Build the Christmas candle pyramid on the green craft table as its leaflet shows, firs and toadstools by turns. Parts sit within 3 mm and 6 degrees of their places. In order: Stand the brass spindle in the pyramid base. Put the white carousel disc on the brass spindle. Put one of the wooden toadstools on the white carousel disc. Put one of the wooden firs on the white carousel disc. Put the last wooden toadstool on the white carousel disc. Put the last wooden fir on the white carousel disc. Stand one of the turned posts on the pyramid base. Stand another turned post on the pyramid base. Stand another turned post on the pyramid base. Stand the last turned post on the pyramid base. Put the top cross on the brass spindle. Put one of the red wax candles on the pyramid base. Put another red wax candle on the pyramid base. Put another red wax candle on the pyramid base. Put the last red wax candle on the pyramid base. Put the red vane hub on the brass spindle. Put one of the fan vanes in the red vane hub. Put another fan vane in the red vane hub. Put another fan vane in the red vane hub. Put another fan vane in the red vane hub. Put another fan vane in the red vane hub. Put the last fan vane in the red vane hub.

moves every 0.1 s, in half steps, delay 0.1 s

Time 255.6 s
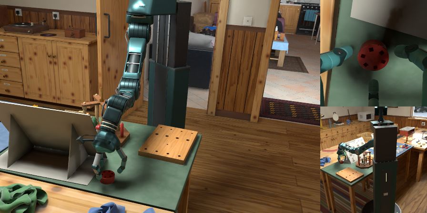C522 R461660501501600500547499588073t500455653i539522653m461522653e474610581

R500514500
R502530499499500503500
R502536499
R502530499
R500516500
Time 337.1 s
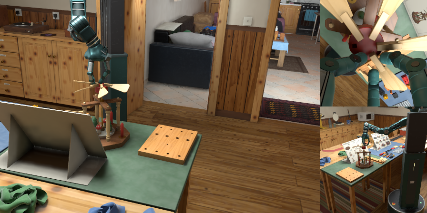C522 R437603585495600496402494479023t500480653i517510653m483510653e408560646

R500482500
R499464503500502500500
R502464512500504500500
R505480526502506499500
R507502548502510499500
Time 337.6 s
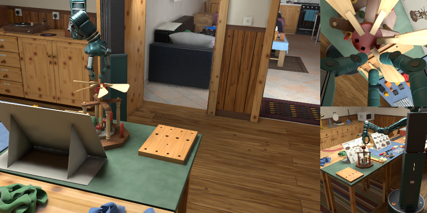C522 R438597588495600496402495481023t500480653i517510653m483510653e408560647

R508520567501512497500
R503544582501512497500
R494558586501510497500
R476572579
R464578569504500499500
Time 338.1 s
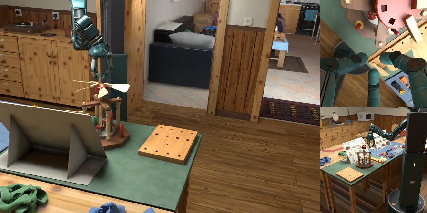C522 R437608607497600496401497490023t500480653i517510653m483510653e405580664

R452582554504496499500
R443584541504494499500
R437584530502492499500
R434584524502490499500
R432584519501490497500
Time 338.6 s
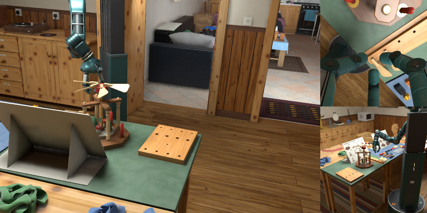C522 R422630618498600499401498484023t500480653i517510653m483510653e396591679

R431584515501490497500
R435582514502490499500
R445578512502492499500
R464564507
R482548504500498500500
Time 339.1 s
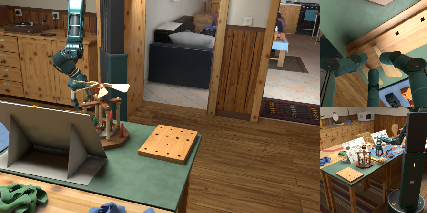C522 R407651621501600500403501477023t500480653i517510653m483510653e390594683

R494526502
R498508501
hold
hold
R500518500
R500536500
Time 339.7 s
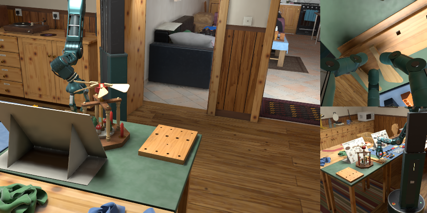C522 R406654622500600500403500477023t500480653i517510653m483510653e390594683

R500540500
R500534500
R500520500498498501500
hold
hold
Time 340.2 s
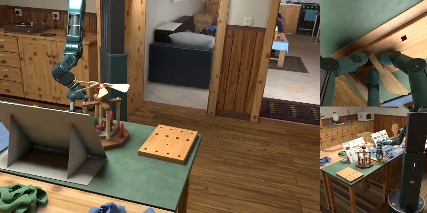C522 R406662622500600499403500476023t500480653i517510653m483510653e390593683

Rt500503500i497498500m503498500
Rt500505500i495497500m505497500
Rt500505500
Rt500505500i495497500m505497500
Rt500503499i496498498m504498498
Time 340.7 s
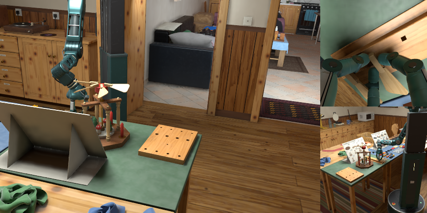C522 R406662622500600499403500476016t500485653i514508653m486508653e390593683

Rt500505497i492495495m507496495
hold
hold
Rt500502499i494496497m504498499
Rm503498499
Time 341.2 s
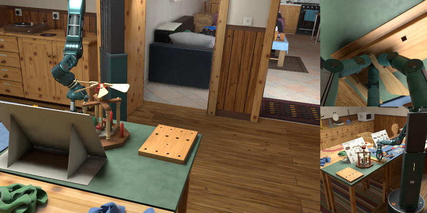C522 R406662622500600499403500476012t500487652i514508652m489506651e390593683

hold
R500498500t500501499i494497498m502499499
R500480500
R500460500
R507442502502504499500
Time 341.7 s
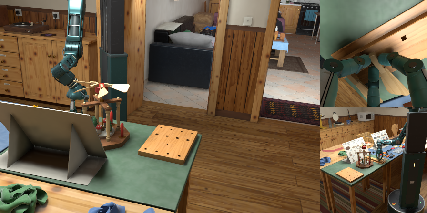C522 R406659622500600499403500476012t500487651i515508653m489506651e390594684

R518432502502508499500
R536420499503518501500i494496497
R552412498503526501500t500502499i493496496m503498498
R561406492502534499500t500503499i492496496m504498498
R563404487502538499500
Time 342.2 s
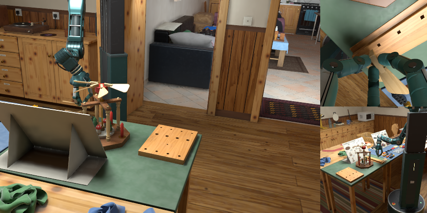C522 R415639621500600501400500491012t500487651i514508653m489506651e394594684

R561406475502542499500
R558408466502546499500
R553410454503548501500m504498498
R552414444501548502500
R548420433500548500500
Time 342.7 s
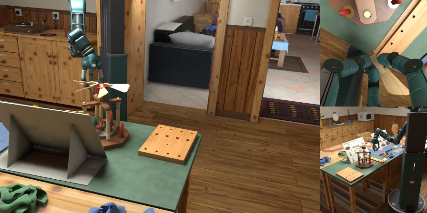C522 R430615613500600502405499530011t500487651i514508653m490506651e402587672

R546424428500550500500
R542430424502548499500t500501499i494497497m502499499
R537438428503544501500
R531456439501536502500t500502499i493496496m503498498
R523476453498528501500t500503499i492495496m504498498
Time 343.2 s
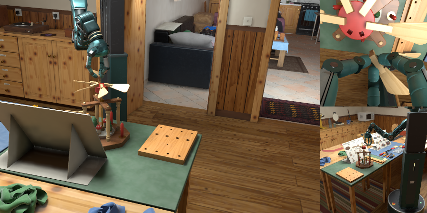C522 R441597594500600504425497566011t500487651i514508653m490506651e411571656

R512504474498516501500
R503520490
R500518500t500501500i494497498m501499500
hold
Rm501499499
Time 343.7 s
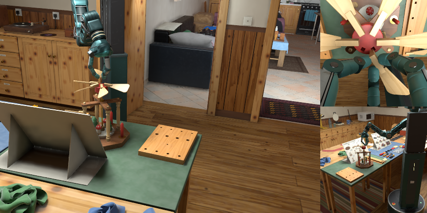C522 R443598589500600504432497573011t500487651i515508653m490506651e412570655

hold
R500502500
R500502500500502504500
R501504502496504508500
R501504502496504508500
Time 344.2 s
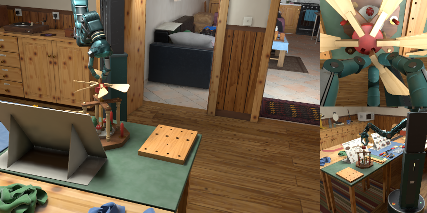C522 R443598589498600503433496574012t500487652i515508653m490506651e413570656

R501504502498502507500
R501502502500502504500
R500504500
R500506500
R500506500
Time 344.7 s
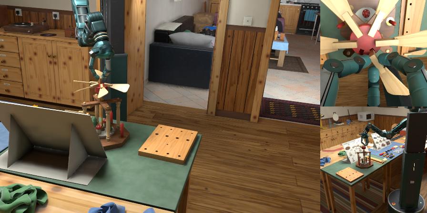C522 R443600589494600502435495575012t500487652i515508653m490506651e414571657

R500506500
R501508502
hold
hold
hold
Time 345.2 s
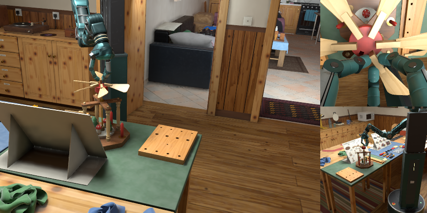C522 R444601589494600502435495575012t500487652i515508653m490506651e414571657

hold
R500504500
R500508500
R498512501
R500510500
R500506500
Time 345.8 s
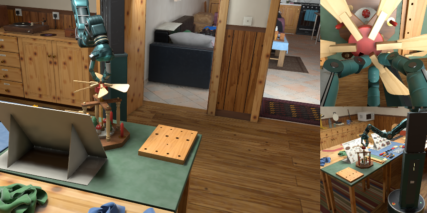C522 R443603589494600502435495575011t500487652i515508653m490506651e414572658

hold
hold
hold
hold
Rt500500499i495497497
Rt500497500i498499498m498501500
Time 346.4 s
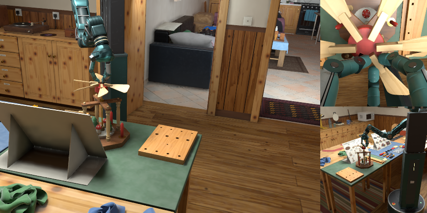C522 R443603589494600502435495575012t500487651i515508653m490506651e414572658

Rt500494501i501501499m495503501
Ri502501500m494504502
Rt500495501i502501500m494503501
Rt500496501m497502501
R500498500
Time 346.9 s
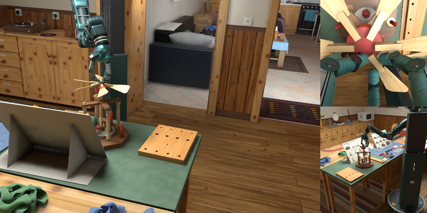C522 R443603589494600502435495575022t500481652i517510652m483510652e414572658

Rt500497501
R500498500
R500498500t500501500
hold
hold
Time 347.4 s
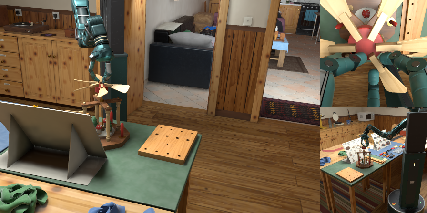C522 R443603589494600502435495575024t500480653i517510652m482510653e414572658

hold
R500482500
R498464501500498500500
R488460507500496500500
R473472514500492500500
